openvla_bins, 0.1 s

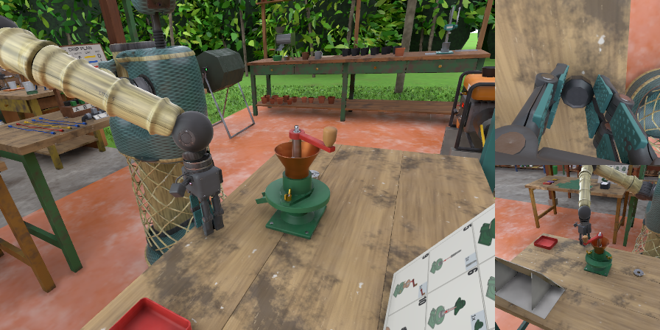R -96 138 693, 9 91 42, -62 -28 73, 33. Base. Camera 453, -8 -91 -41

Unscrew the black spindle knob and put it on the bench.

128 134 130 128 129 129 0 128 128 128
